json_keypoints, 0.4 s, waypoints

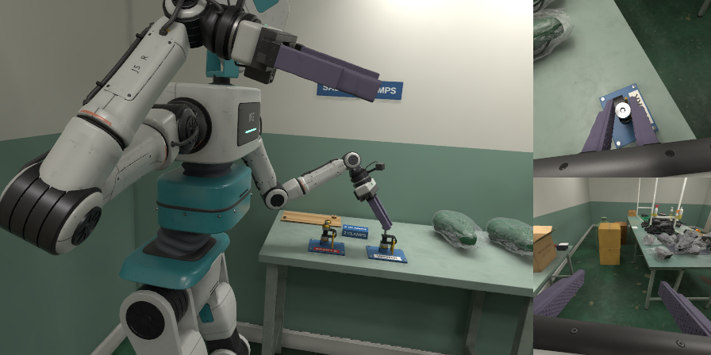R 398 -379 1303, 96 -1 -29, -4 -99 -11, 128. L 551 421 852, 57 -13 -81, -22 -97 0, 26. Base. Camera 376 -888 1285, -20 95 -22, 98 21 5
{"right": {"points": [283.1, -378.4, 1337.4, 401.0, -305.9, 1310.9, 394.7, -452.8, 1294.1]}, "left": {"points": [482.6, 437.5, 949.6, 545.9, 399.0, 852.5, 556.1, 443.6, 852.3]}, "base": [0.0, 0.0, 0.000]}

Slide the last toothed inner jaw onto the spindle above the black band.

{"right": {"points": [283.1, -378.5, 1337.6, 401.1, -306.0, 1311.1, 394.8, -452.9, 1294.3]}, "left": {"points": [482.8, 437.2, 926.8, 549.1, 411.1, 829.6, 553.6, 431.1, 829.6]}, "base": [-0.1, 0.0, 0.000]}
